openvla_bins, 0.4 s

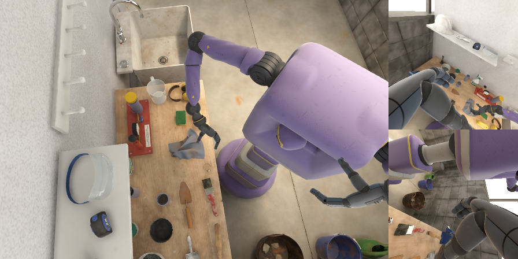R 66 70 1184, -15 87 48, 95 26 -19, 81, tips 17 -8 105, 26 88 107, 7 88 107. L 349 125 604, -43 -44 79, 55 -82 -15, 83, tips 17 11 104, 26 -92 107, 7 -92 107. Camera 1463, 0 -32 -95

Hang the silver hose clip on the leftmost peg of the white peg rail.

128 151 196 130 182 155 203 128 137 129 128 122 128 128 125 128 128 128 128 128 128 128 255 128 128 128 128 128 128 128 128 128
